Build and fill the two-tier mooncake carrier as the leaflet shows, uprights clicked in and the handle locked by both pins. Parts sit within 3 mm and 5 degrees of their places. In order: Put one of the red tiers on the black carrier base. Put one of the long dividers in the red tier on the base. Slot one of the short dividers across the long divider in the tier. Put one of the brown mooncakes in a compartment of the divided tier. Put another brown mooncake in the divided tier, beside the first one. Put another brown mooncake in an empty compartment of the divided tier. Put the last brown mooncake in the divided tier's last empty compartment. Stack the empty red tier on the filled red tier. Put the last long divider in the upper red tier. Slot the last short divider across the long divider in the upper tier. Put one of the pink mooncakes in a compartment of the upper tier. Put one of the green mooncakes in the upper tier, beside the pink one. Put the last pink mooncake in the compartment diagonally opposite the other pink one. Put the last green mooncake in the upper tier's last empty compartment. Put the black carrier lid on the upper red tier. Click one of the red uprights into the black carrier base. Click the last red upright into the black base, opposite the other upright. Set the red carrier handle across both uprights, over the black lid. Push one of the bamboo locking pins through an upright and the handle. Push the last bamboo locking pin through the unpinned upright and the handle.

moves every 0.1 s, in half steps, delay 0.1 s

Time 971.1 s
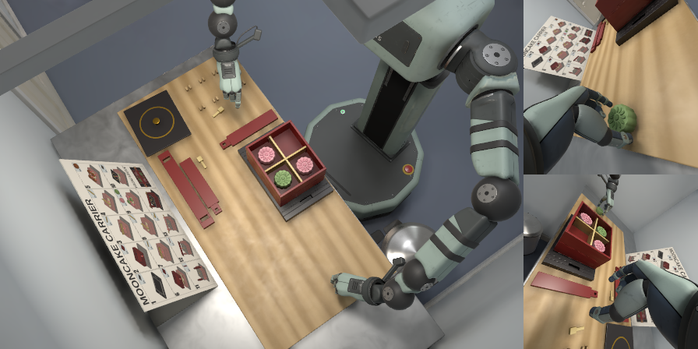C571 R482794410500600500509500400036t512506604i513573605m505536562r491534555e483723500 L551827288500600500596500471039t513496605i513426606m505464562r492466555e616741321

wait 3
Lt500497500i500504500
Lt500493500i500507500
Lt500494500i500505500
Li500503500m500500499r500500499
Lt500495499i500505499m500500497r500500498
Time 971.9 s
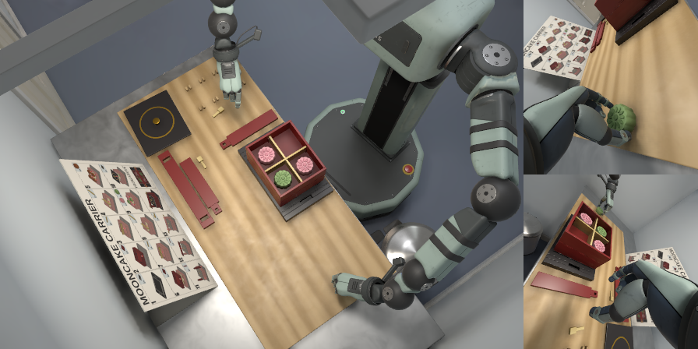C571 R482794410500600500509500400036t512506604i513573605m505536562r491534555e483723500 L551827288500600500596500471030t513490605i513432606m505464562r492466555e616741321

Lr500500497
Lt500495499i500506499m500500497
Lt500494500i501506500m500500497r500500498
Lt500493500r500500498
Lm500500498
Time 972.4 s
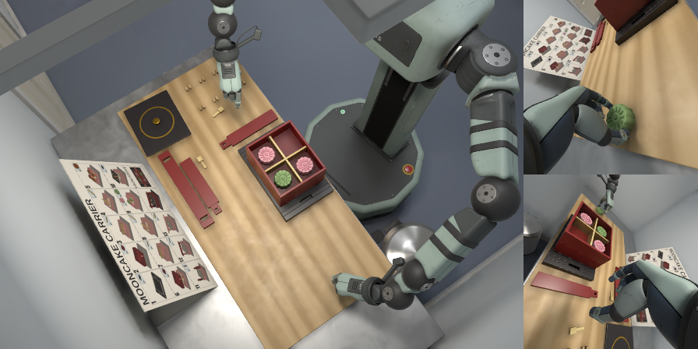C571 R482794410500600500509500400036t512506604i513573605m505536562r491534555e483723500 L551827288500600500596500471028t513489604i513434605m505463557r492466551e616741321

Lr500499498
L502488502
L501478504
L493468523
L484460546
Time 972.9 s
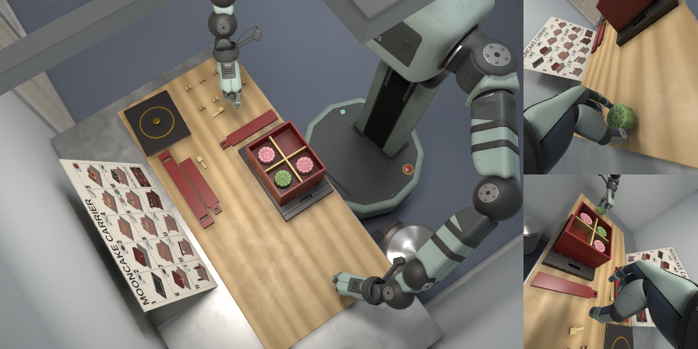C571 R482794410500600500509500400036t512506604i513573605m505536562r491534555e483723500 L551824289500600500596500471026t513488605i513434605m505463556r492465549e618738321

L475454566
L470454579i500507499e514466503
L469454585e514474503
L466454587
L467456585
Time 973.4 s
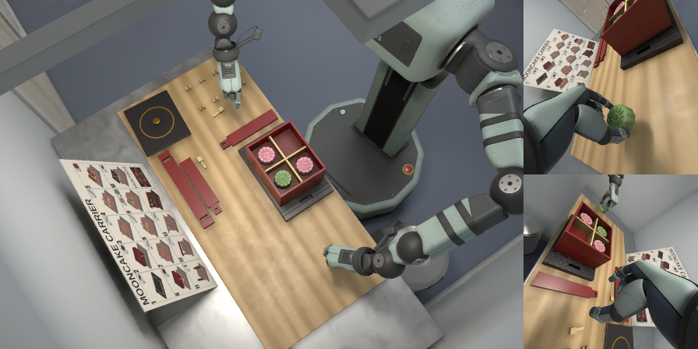C571 R482794410500600500509500400036t512506604i513573605m505536562r491534555e483723500 L543813309500600499596500471026t513487605i513435605m505463556r492465549e622729322

L466456587500502500500t501494499
L468458589
L467460591
L466460589
L466462589
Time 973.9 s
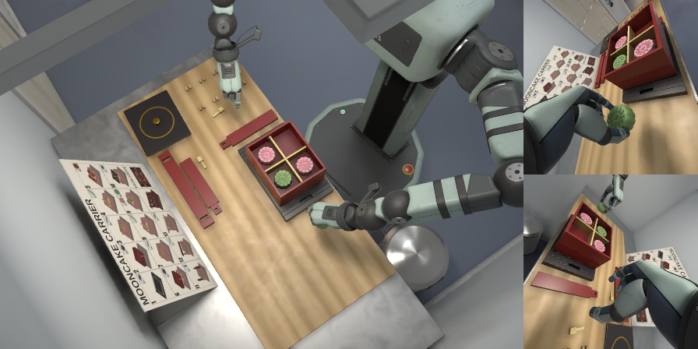C571 R482794410500600500509500400036t512506604i513573605m505536562r491534555e483723500 L533801335500600499595500470025t513487604i513436605m505463556r492465549e618721324

L467464591e461480510
L467464591
L467468591
L465470591
L465474593502502500500
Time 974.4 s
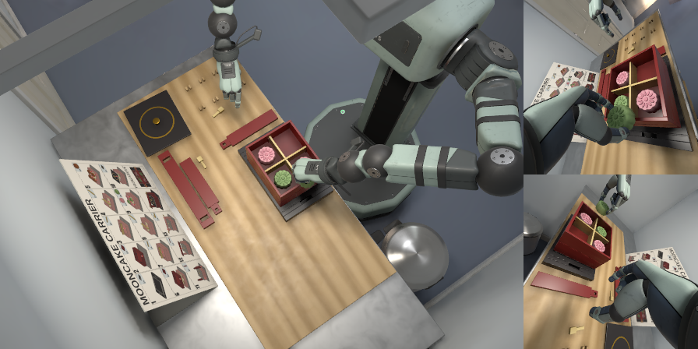C571 R482794410500600500509500400036t512506604i513573605m505536562r491534555e483723500 L524793357500600498595499470024t513486604i513436605m505463556r492465549e605713329

L467480593
L469494592e429492533
L471510586e429504533
L483530558t499496500i500505500e444518522
L494540525e466526507
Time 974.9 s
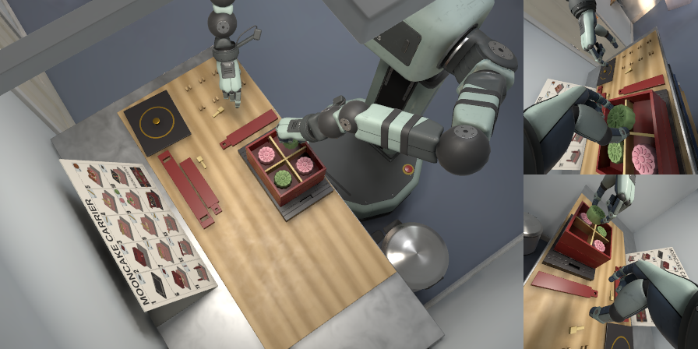C571 R481794410500600500509500400036t512506604i513573605m505536562r491534555e483723500 L515792380501600499595499469024t513486604i513436605m505463556r492465549e587712337

L501526504500500502500i500504500e486520499
L504508499t500497500i501502500r500500501
Lt500498500m500500501
Li500501500m500500502r500500502
L502500500t500499500
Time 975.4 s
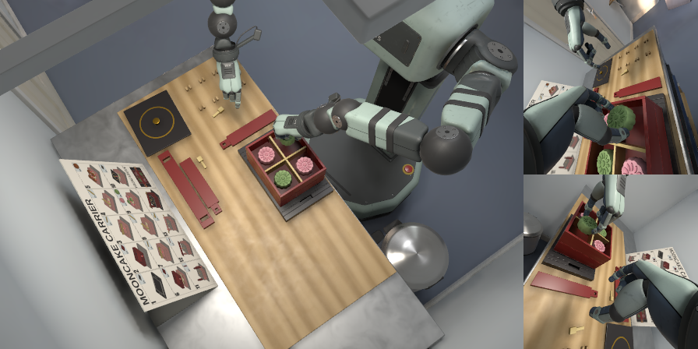C571 R482794410500600500509500400036t512506604i513573605m505536562r491534555e483723500 L515797382500600498595500469025t512487605i513436606m505463557r492465550e585714337

L502510498i500501500m500500502r500501502
L505524497500502500500m500500502r500501502
L504534499
L504536501500500500500r500500501
L504534501m500500501r500500501
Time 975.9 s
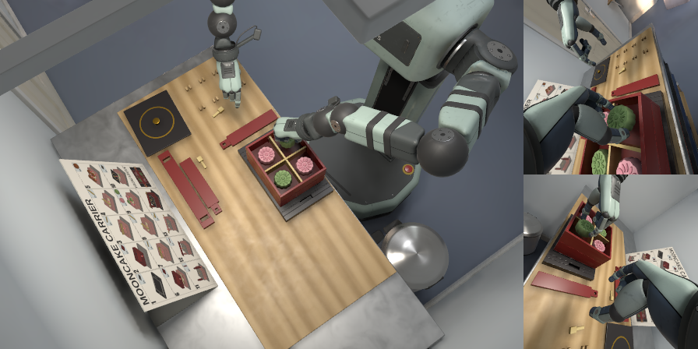C571 R481794410500600500509500400036t512506604i513573605m505536562r491534555e483723500 L515803381500600498595499468026t512488605i513435606m505463560r492466553e583718336

L502530500t500497499i500503499
L502522500t501495499i501505499m500500499r500500499
L504514499t501494499m500500498r500500498
Lt501493500i501506500m500500497
Lr500500498
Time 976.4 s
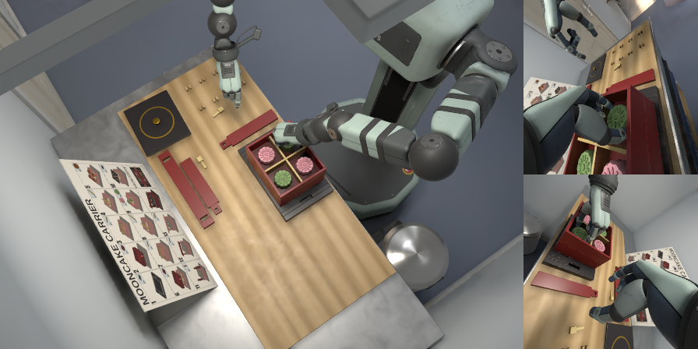C571 R481794410500600500509500400036t512506604i513573605m505536562r491534555e483723500 L515809381500600498595499469025t513487604i513436605m505463559r492466552e582722336

Li500506499m500500498r500499498
Lt500495499i500505499
Lt500497500i500503500
Lt500499500i500501500r500500501
L502500500t500501500i500499500m500500501r500501501
hold
Lt500501500i500499500
Lt500501500i500499500
Lt500503500i500497500
